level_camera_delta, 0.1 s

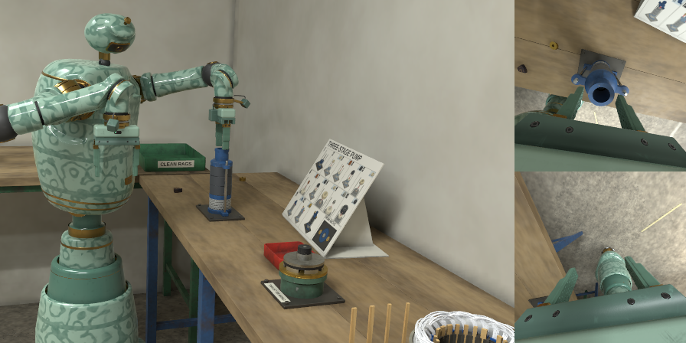R -351 345 1560, 0 100 -1, -94 0 -34, 86. L -98 327 1973, 0 100 0, 36 0 -93, 59. Base. Camera 1412, 1 20 98, 100 -5 0

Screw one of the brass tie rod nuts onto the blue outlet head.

R500500500 L498486517500487500489 B500500500
